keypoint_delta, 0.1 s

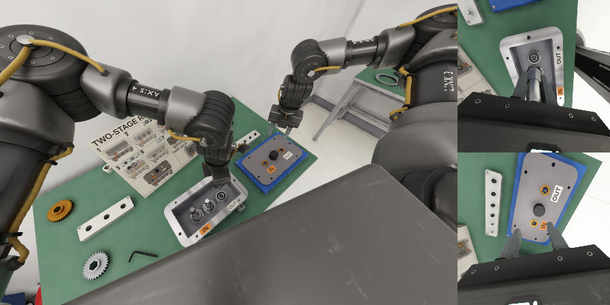R 205 478 425, 0 100 0, 94 0 -35, 52. L -31 484 219, -1 100 0, 26 1 -97, 24. Base. Camera 665, 0 82 57, 100 0 0

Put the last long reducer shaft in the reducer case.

R500500500 L498516499496499523508499478 B500500500
